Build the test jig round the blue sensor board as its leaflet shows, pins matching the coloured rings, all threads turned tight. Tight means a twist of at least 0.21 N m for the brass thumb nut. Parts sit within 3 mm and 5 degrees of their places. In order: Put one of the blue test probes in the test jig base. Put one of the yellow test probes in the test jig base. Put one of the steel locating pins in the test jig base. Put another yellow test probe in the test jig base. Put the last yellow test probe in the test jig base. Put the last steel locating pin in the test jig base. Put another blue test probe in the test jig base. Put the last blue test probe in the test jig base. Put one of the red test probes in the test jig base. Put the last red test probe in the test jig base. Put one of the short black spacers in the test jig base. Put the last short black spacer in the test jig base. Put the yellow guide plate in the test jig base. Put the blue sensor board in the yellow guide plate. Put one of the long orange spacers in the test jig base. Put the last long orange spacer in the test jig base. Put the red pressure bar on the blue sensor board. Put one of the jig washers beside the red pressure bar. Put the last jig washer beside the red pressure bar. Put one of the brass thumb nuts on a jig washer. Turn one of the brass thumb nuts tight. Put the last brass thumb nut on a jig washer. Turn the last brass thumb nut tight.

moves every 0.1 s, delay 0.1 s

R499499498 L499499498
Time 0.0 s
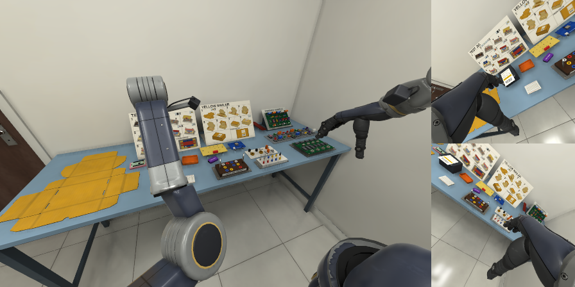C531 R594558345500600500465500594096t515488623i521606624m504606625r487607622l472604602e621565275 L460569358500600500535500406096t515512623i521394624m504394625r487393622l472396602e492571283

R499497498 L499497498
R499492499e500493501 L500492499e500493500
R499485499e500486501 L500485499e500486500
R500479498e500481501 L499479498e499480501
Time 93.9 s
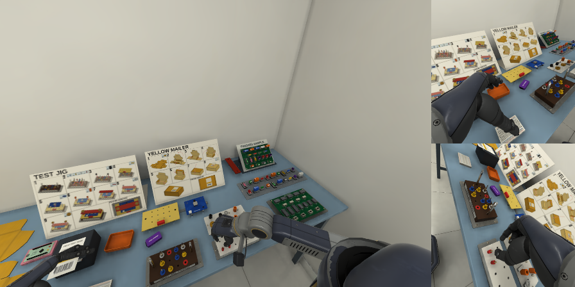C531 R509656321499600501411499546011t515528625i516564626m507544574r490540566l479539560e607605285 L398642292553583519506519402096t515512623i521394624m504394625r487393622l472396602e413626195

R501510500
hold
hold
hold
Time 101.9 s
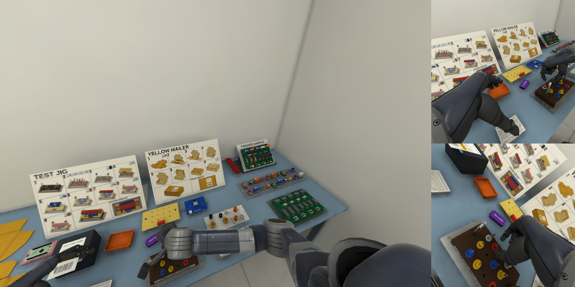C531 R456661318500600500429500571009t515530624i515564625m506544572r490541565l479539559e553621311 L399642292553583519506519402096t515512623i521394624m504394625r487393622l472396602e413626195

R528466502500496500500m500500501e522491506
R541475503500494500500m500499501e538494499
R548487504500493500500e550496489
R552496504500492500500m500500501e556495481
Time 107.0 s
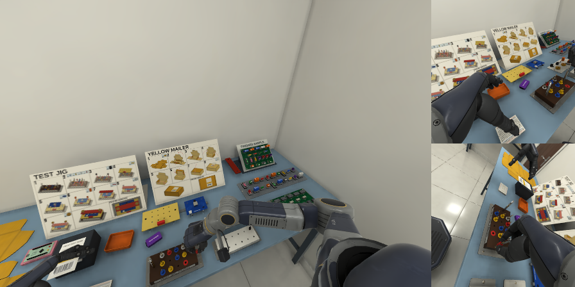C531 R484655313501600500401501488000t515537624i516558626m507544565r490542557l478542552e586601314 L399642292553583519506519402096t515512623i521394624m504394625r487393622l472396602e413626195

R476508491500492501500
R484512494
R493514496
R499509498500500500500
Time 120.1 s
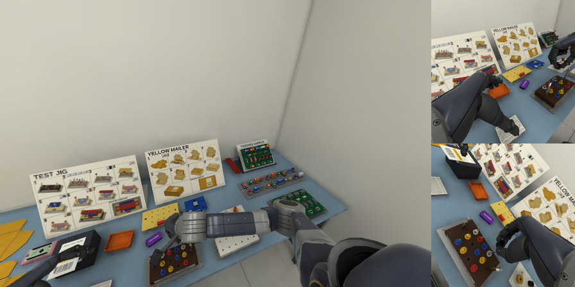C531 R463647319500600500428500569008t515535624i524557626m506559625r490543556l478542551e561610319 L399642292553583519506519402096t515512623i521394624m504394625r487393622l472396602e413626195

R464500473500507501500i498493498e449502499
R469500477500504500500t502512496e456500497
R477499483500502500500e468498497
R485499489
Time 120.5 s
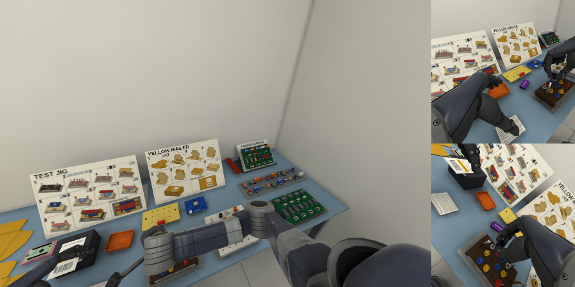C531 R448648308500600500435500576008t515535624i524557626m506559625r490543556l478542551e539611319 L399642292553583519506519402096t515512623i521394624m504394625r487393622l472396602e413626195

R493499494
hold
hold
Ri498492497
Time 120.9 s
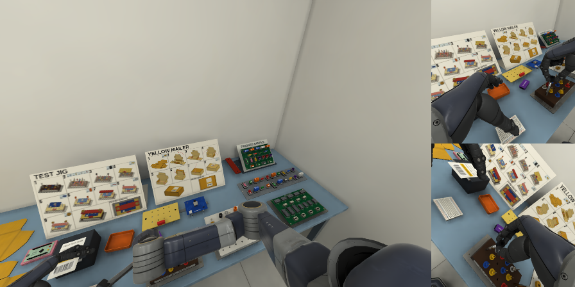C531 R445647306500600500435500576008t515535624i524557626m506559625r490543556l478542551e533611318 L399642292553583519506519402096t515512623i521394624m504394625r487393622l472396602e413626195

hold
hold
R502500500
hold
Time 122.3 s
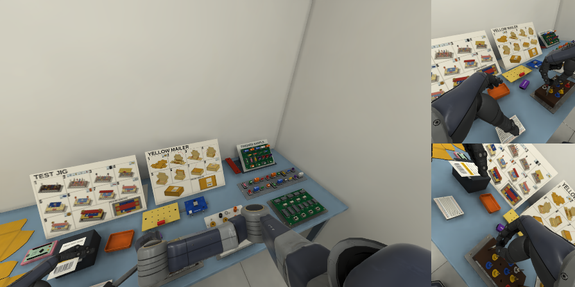C531 R445652306497600500435498576008t515535624i524557626m506559625r490543556l478542551e536613317 L399642292553583519506519402096t515512623i521394624m504394625r487393622l472396602e413626195

R502507499
hold
hold
hold
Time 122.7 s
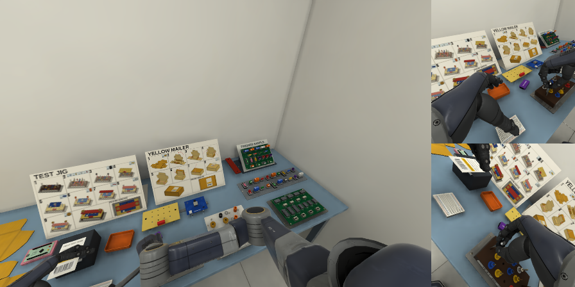C531 R445655306497600500435498576008t515535624i524557626m506559625r490543556l478542551e537615316 L399642292553583519506519402096t515512623i521394624m504394625r487393622l472396602e413626195

R501507499
R501515500e502502498
R501519500e503503498
R502520499
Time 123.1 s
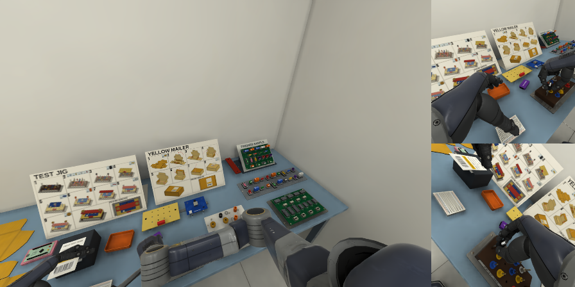C531 R445659306497600500435498576008t515535624i524557626m506559625r490543556l478542551e537615315 L399642292553583519506519402096t515512623i521394624m504394625r487393622l472396602e413626195

R502518499
R501513500
R501507499
hold
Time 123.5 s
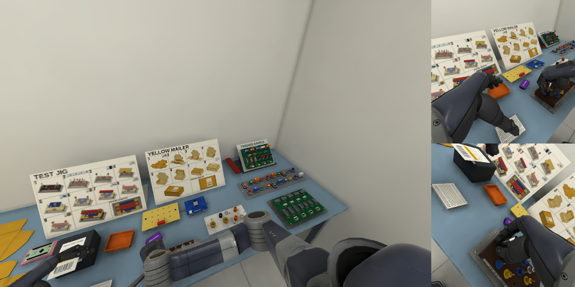C531 R445666306497600500435498576008t515535624i524557626m506559625r490543556l478542551e538618313 L399642292553583519506519402096t515512623i521394624m504394625r487393622l472396602e413626195

hold
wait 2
Rt502509498i498493498m500497499
Rt501503499i499498499m500499499
Rt500499500i500501500m500501500
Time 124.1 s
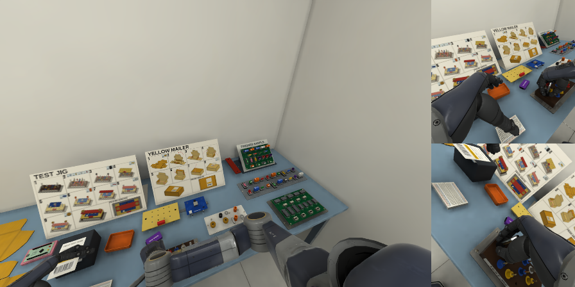C531 R445667306497600500435498576009t515534625i524557626m506559625r490543556l478542551e538618313 L399642292553583519506519402096t515512623i521394624m504394625r487393622l472396602e413626195

Rt500498500i500502500m500502500
Rt500497500i500503500m500503500
Rt500496500i500504500m500504500
Rt500493500i500510499m500508500r500498504l500499504
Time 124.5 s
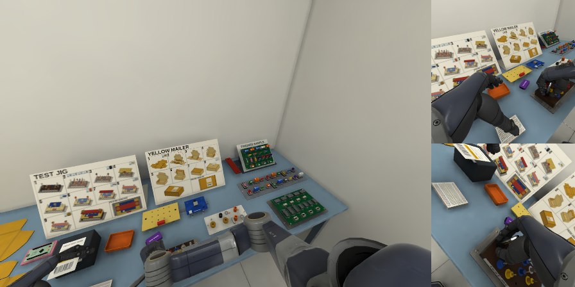C531 R445667306497600500435498576015t515531625i524560626m506562625r490543556l478542551e538618313 L399642292553583519506519402096t515512623i521394624m504394625r487393622l472396602e413626195

Rt500495500i500508499m500505500r500499503l500499503
Ri500505500r500498507l501498505
Ri500501500r500500504l500500503
R501498500r500500504l500500503
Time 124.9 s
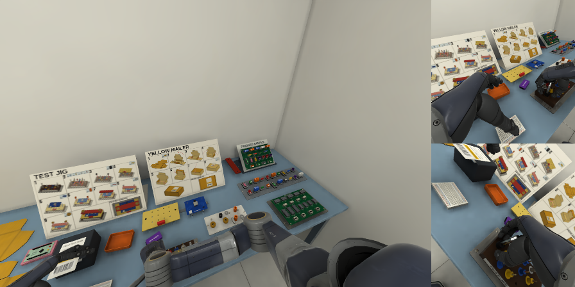C531 R445667306497600500435498576027t515526625i524569626m506568625r490541561l478540555e538618313 L399642292553583519506519402096t515512623i521394624m504394625r487393622l472396602e413626195

R502489499r500500502l500500503
R502478499r500500502l500500502
R501470500m501500500e495489509
R503469501r500499501l501500501e495488510
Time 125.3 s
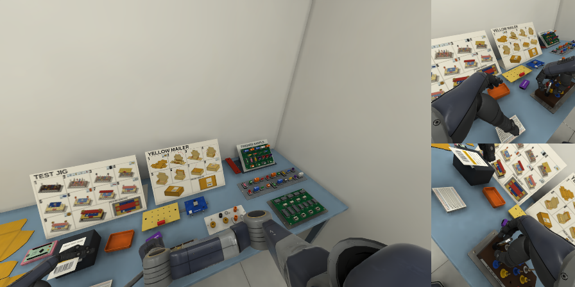C531 R445661306497600500435498576027t514526625i524568625m506568625r490541564l478540558e538617314 L399642292553583519506519402096t515512623i521394624m504394625r487393622l472396602e413626195

R512478509r500499501e509493508
R522489517500501500500e523497505
R527495521500505500500r500500501l500499501e527500502
R529498522500510500500e524503499
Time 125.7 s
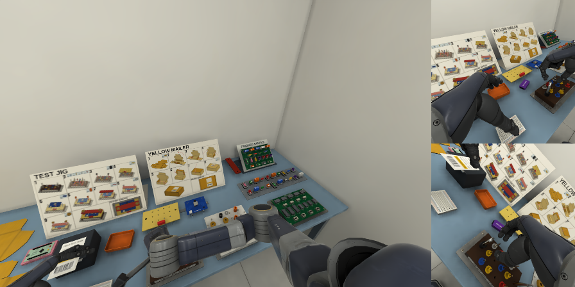C531 R451653311497600501436498577027t514526625i524568625m507568625r490540566l479540559e542614317 L399642292553583519506519402096t515512623i521394624m504394625r487393622l472396602e414626195

R530500523500514499500e521504497
R531500525500517499500e521504496
R535499528500518499500e524504495
R539500532500518499500e526503494
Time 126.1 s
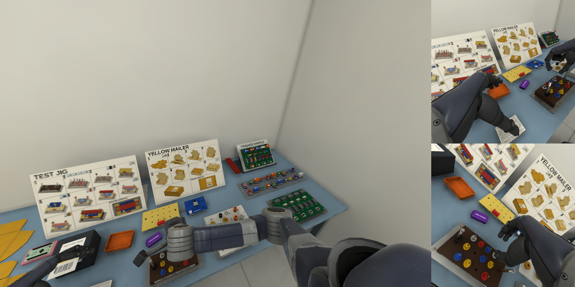C531 R464652322498600501455498589027t514526625i524568625m507568625r490540566l478539560e552615316 L399642292553583519506519402096t515512623i521394624m504394625r487393622l472396602e413626195

R541500533499517499500e528502493
R542500534500517499500e527501493
R541501533500517500500e524500492
R540502532500518499500e521500492
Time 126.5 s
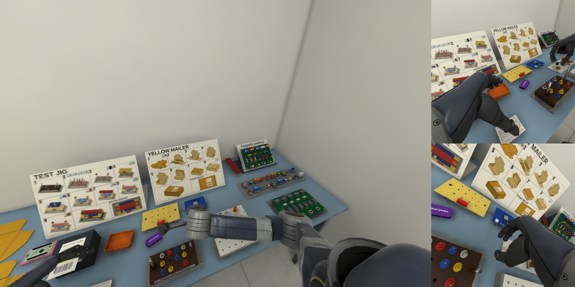C531 R482653337499600501480499598027t514526625i524568625m507568625r490540566l478539560e564616313 L399642292553583519506519402096t515512623i521394624m504394625r487393622l472396602e413626195

R537503530500518499500e514501493
R533505527500517499500e510502494
R530508524500515499500e508502495
R527510522500513500500e509501494
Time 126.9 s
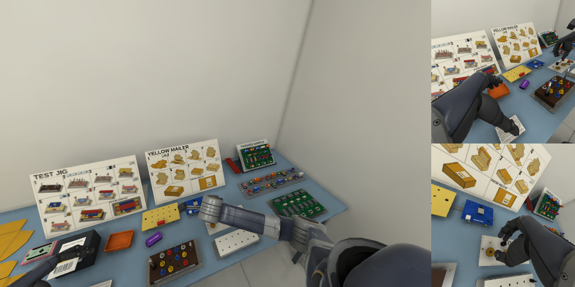C531 R498655351500600500507500600027t514526625i524568625m507568625r490540566l478539560e572617309 L399642292553583519506519402096t515512623i521394624m504394625r487393622l472396602e413626195

R526516521500507500500
R524522519
R516523511
R507519504501500500500
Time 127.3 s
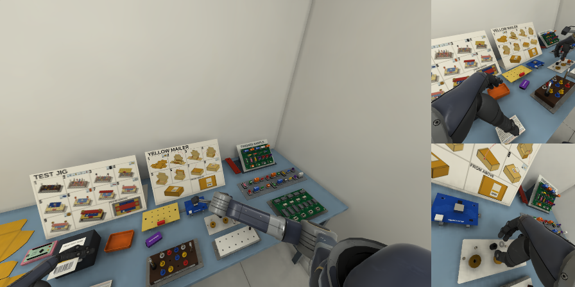C531 R508663360500600499516500599027t514526625i524568625m507568625r490540566l478539560e577618305 L399642292553583519506519402096t515512623i521394624m504394625r487393622l472396602e413626195

R502510501
R500503499
hold
hold
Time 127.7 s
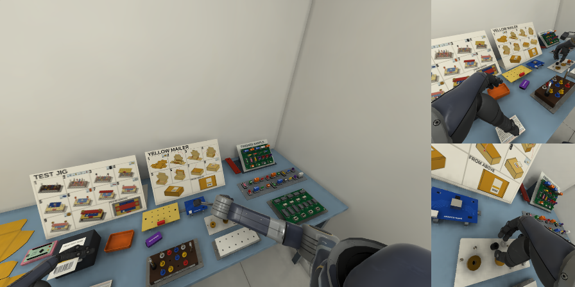C531 R509667360500600500516500599027t514526625i524568625m507568625r490540566l478539560e578619303 L399642292553583519506519402096t515512623i521394624m504394625r487393622l472396602e413626195

R500506499
R500513499t501505500i500496500m500496500e499501500
R501515499t501506500i500495500m500495500
R501512499i500495500
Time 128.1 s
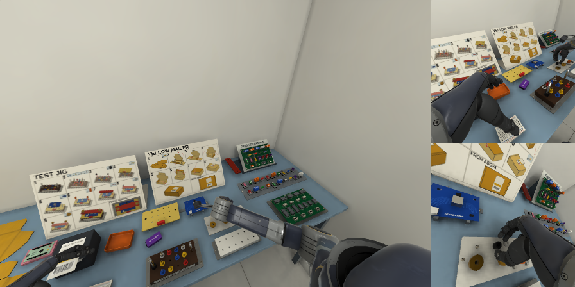C531 R509671360500600500516500599023t515528625i524566625m507566625r490540566l478539560e578620303 L399642292553583519506519402096t515512623i521394624m504394625r487393622l472396602e413626195

R501506499t500505500i500495500m500495500
R500501499t500505500i500495500m500495500
Rt500505500i500495500m500495500
Rt500500499i499500500m500495500
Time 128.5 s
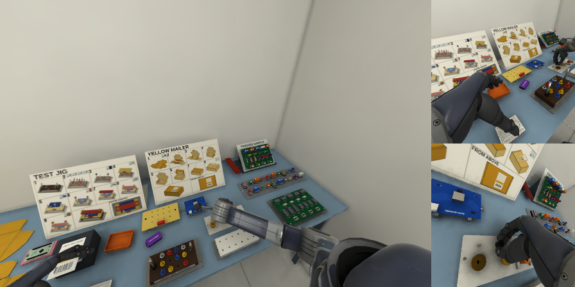C531 R509673360500600500516500599012t515533625i524561626m507560625r490540566l478539560e577621302 L399642292553583519506519402096t515512623i521394624m504394625r487393622l472396602e413626195

Rt500505498i499498499m499499499l500500499
Rt501511496i499495498m499497498r500500497l501501498
Rt501512497l501500497
Rm500496498r500500497l501501497
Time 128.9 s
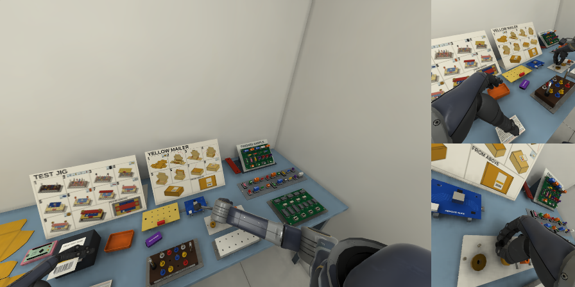C531 R509673360500600500516500599010t515535624i524560625m506559625r490540565l479539558e577621302 L399642292553583519506519402096t515512623i521394624m504394625r487393622l472396602e413626195

R501498499i499494498r500500497
R501491500t500509497m500495498r500500497l500500498
R501482500r500500497l500500498
R499473497t500510497r500500497l500500498
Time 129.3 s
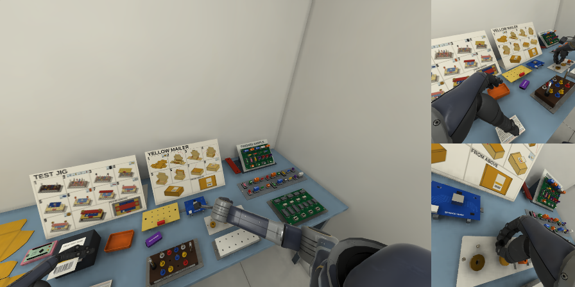C531 R509671360500600500516500599009t515536624i524560625m506559625r490540561l479540555e578620302 L399642292553583519506519402096t515512623i521394624m504394625r487393622l472396602e413626195

R497466494l500501498e500491511
R493461490r500501497l500501498e497489514
R489461484499499500500t500511496i498494498m500494497l500501498e493491514
R486469478499493500500t501513496i498493498l500501498e494493511
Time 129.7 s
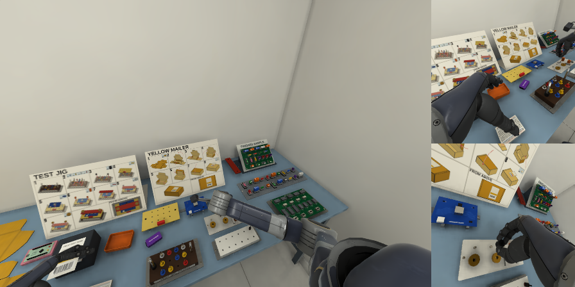C531 R506655357500600500516500599009t515536624i524560625m506559625r490541558l478541553e577617306 L399642292553583519506519402096t515512623i521394624m504394625r487393622l472396602e413626195

R483477475500487500500r499501499e498494507
R480485471500484500500e497496505
R477490468500483500500r500501499e495498505
R475495465500482500500e492500505
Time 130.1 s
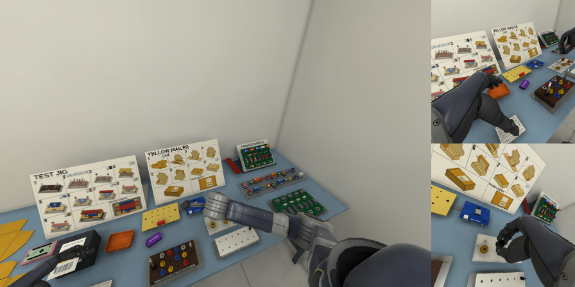C531 R498646345500600500496500600008t515536624i524560625m506559625r490542557l478542551e576615310 L399642292553583519506519402096t515512623i521394624m504394625r487393622l472396602e413626195

R474498463499482500500e489501505
R475500465499483500500e489501504
R477500468500484501500e490500504
R480501472500486501500
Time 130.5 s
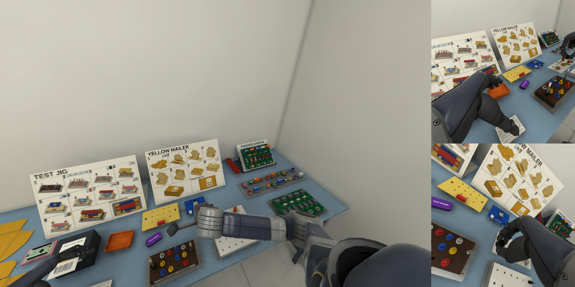C531 R487646330500600500470500595008t515536624i524560625m506559625r490542556l478542551e571615312 L399642292553583519506519402096t515512623i521394624m504394625r487393622l472396602e413626195

R483502475500488500500
R487503480
R491504485
R495503491499500501500
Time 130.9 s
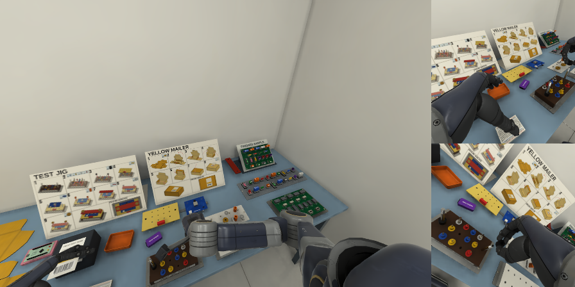C531 R479647320500600500457500590008t515536624i524560625m506559625r490542556l478542551e566615313 L399642292553583519506519402096t515512623i521394624m504394625r487393622l472396602e413626195

hold
Rt500512496r499501500
hold
R501500500
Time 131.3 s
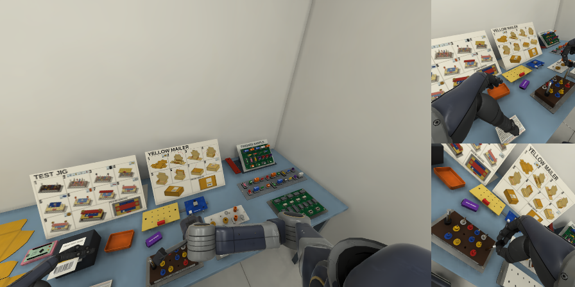C531 R478647319500600499457500590008t515536624i524560625m506559625r490543556l478542551e564616313 L399642292553583519506519402096t515512623i521394624m504394625r487393622l472396602e413626195

R501504499502500501500
R502507498503500502500
R502509498
R502511499
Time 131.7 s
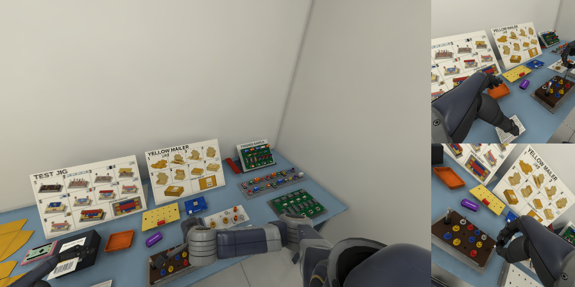C531 R479650319498600502457498590008t515536624i524560625m506559625r490543556l478542551e566617312 L399642292553583519506519402096t515512623i521394624m504394625r487393622l472396602e413626195

R501512499e503500499
R501512499
R501507500
hold
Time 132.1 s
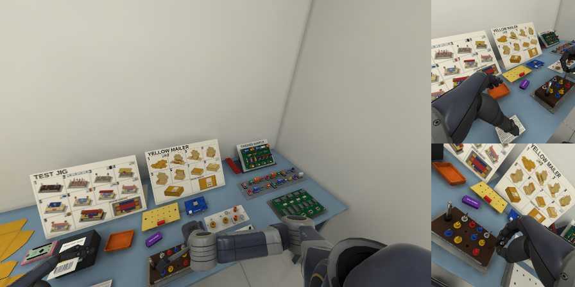C531 R479655319498600502457497590008t515536624i524560625m506559625r490543556l478542551e567618310 L399642292553583519506519402096t515512623i521394624m504394625r487393622l472396602e413626195

hold
R501507499
R501516499
R501520500
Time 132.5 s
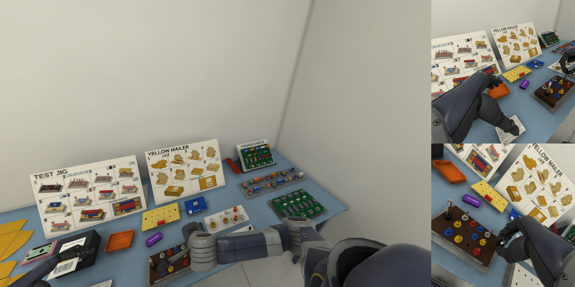C531 R479657319498600502457498590008t515536624i524560625m506559625r490543556l478542551e568618310 L399642292553583519506519402096t515512623i521394624m504394625r487393622l472396602e413626195

R501520500
R501517499
R501513499
R501507500
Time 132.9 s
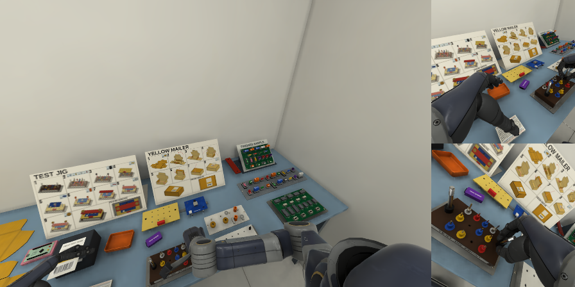C531 R479666319498600502457498590008t515536624i524560625m506559625r490543556l478542551e569620307 L399642292553583519506519402096t515512623i521394624m504394625r487393622l472396602e413626195

hold
hold
Rt499509497i499494498m500495498
Rt500503499i500498499m500498499
Rt500499500i500501500m500501500
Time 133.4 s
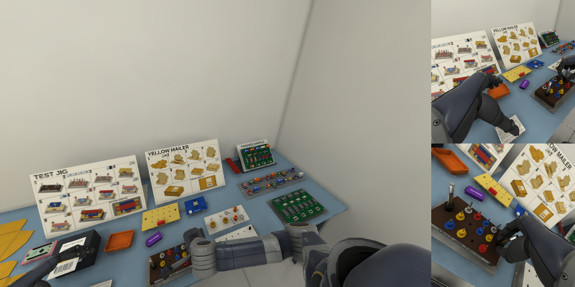C531 R479667319498600502457497590009t515536624i524560625m506559625r490543556l478542551e569620307 L399642292553583519506519402096t515512623i521394624m504394625r487393622l472396602e413626195

R501500499t500498500i500503500m500502500
Rt500497500i500504500m500504500
Rt500496500i500504500m500504500
Rt500493500i500506500m500507500r500499502l501498502
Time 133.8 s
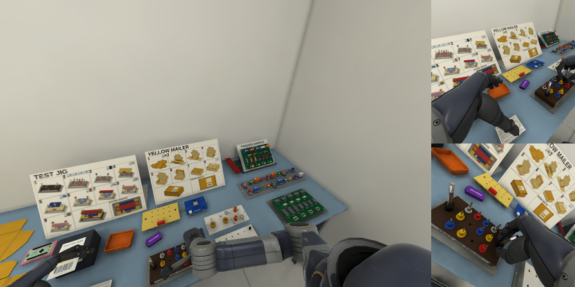C531 R479667319498600502457497590014t515533624i524562625m506561625r490543556l478542551e569621307 L399642292553583519506519402096t515512623i521394624m504394625r487393622l472396602e413626195

Rm500505500r500498506l501498505
Rr500499504l500499504
Rl500499503
R501498500r500500502l500500502
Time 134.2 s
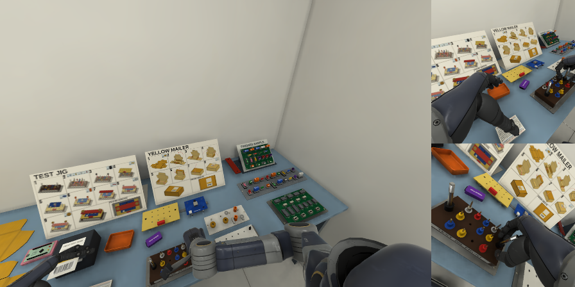C531 R479667319498600502457497590026t515526624i524568625m506568625r490541561l478540555e569621307 L399642292553583519506519402096t515512623i521394624m504394625r487393622l472396602e413626195

R501489500e499496505
R501479499r500500502l501500502e497494508
R501473499r500500502
R500470500r500500502l500500502
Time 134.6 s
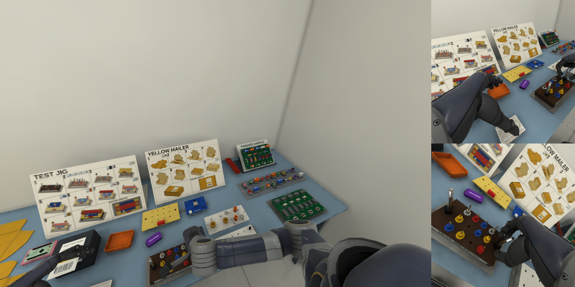C531 R479662319498600502457497590027t515526624i524568625m506568625r490541563l478539557e569619308 L399642292553583519506519402096t515512623i521394624m504394625r487393622l472396602e413626195

R497468502r500500502l500500502
R491469506501500500500r500499502
R478480516503501501500i500499500e474491516
R466491525504502502500e468490516
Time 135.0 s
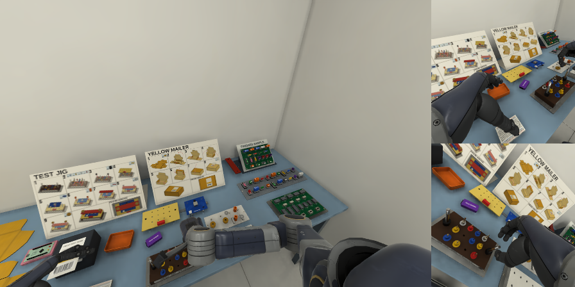C531 R476649320498600502457497590027t515526624i524568625m506568625r490541565l478539560e564617312 L399642292553583519506519402096t515512623i521394624m504394625r487393622l472396602e413626195

R461497528505503502500t501505499i499498500m500498500r500500499l501500499e465491513
R461500529505503502500t500501500i500499500m500499500r501500500l501500500e465490511
R461501529506502502500t501504500i500498500m500499500r500500499e466490509
R461503529506502502500t500498500i501500500m500501500r500500501e467490506
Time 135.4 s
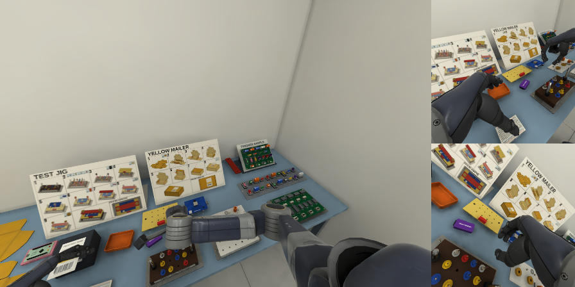C531 R460647332496600509460491591023t515528624i524567625m506567625r490540566l479539559e549613318 L399642292553583519506519402096t515512623i521394624m504394625r487393622l472396602e413626195

R462510528506503503500t500499500i499500500m500500501e467492502
R465517526506503503500i500501500e469495498
R473524521m500499500e476499495
R482529514e483502494
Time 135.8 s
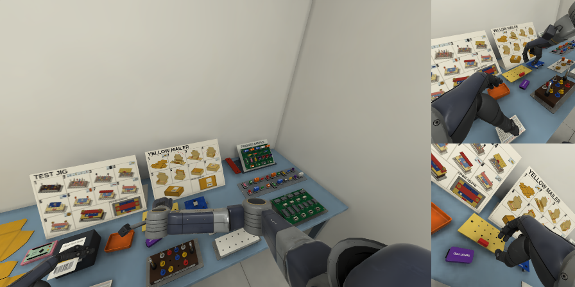C531 R443651345494598517464482592024t515528624i523566625m506567626r490540566l479539560e534609319 L399642292553583519506519402096t515512623i521394624m504394625r487393622l472396602e413626195

R492527508501500501500e491505494
R499520503e497505495
R502510500
hold
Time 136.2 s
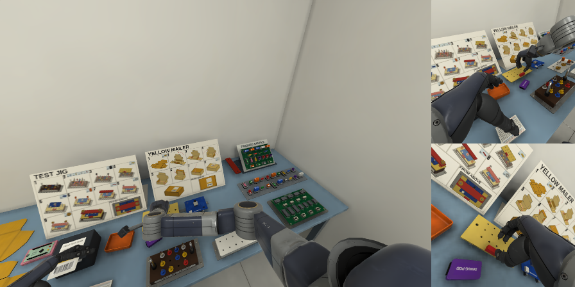C531 R437662349493598518465481592024t515527624i524567625m506566625r490540566l479539560e529610317 L399642292553583519506519402096t515512623i521394624m504394625r487393622l472396602e414626195

hold
hold
R501509499
R501517499t500503500i500496500m500496500
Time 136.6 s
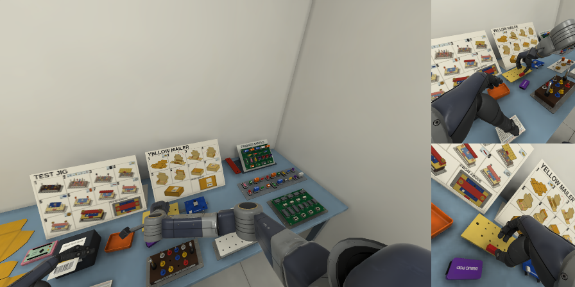C531 R437663349493598518465480592024t515527624i524567625m506566625r490540566l479539560e530611317 L399642292553583519506519402096t515512623i521394624m504394625r487393622l472396602e414626195

R502518499501501501500t500509500i500495500m500495500
R501515499t500506500i500495500
R501509499500500500500i500495500m500495500
Rt500498500i500495500m500495500
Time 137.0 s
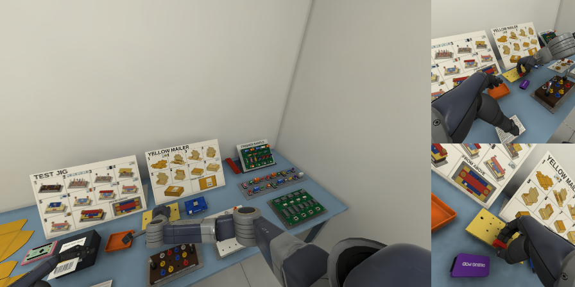C531 R437671349493598519466480592013t515534624i524562625m506562625r490540566l479539560e529613314 L399642292553583519506519402096t515512623i521394624m504394625r487393622l472396602e414626195

Rt501509497i499495498m500496498r500500499l500500499
Rt503526490i498489495m499489494r500500497l500500497
Rt505540479i496482491m499483490
Rt506539478i496481491m499481489r500500497l501500497
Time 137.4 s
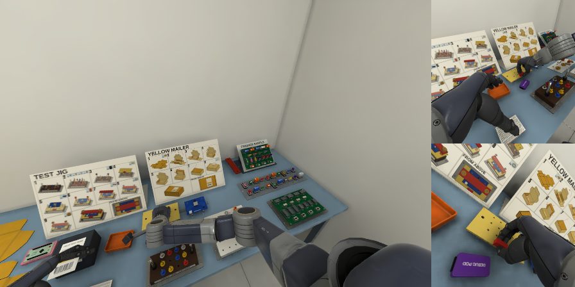C531 R437671349493598519465480592007t515537623i524558625m506558624r490540564l479539558e529614314 L399642292553583519506519402096t515512623i521394624m504394625r487393622l472396602e414626195

Ri497479490r500500497l501501497
Rt505537480i499479491r500500497
Rt504535481m500483491r500500497l500500498
Ri504476489m502487493r500500497l500500498
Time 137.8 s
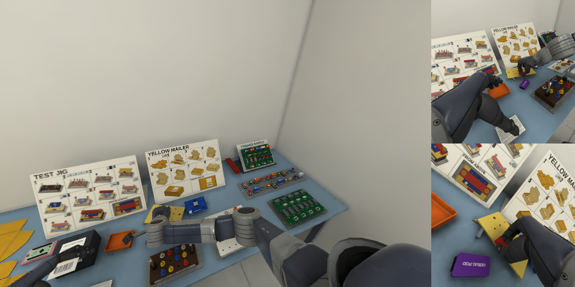C531 R437671349493598519465480592004t519539623i516561625m504555623r490540561l479540555e529614314 L399642292553583519506519402096t515512623i521394624m504394625r487393622l472396602e414626195

Rt498532483i504476489m500488494l500500498
Rt496529486i502483493m497489494r500501498l500501498
Rt495524489i500486495m497490495r500501498
R501498499t496520492i500489496m499492496l500501499
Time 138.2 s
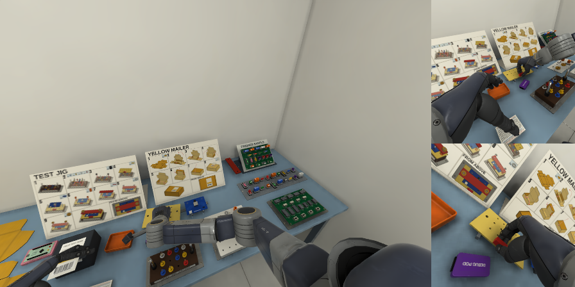C531 R437671349493598519465480592006t517538623i523559625m506558625r490541558l479540552e529614314 L399642292553583519506519402096t515512623i521394624m504394625r487393622l472396602e414626195

Rt497516493i499492497m500492496r499501499l500501499
Rt499514495m500491496
Rt500513495r500501499
Rt501518493i498491497m499488494r500502499
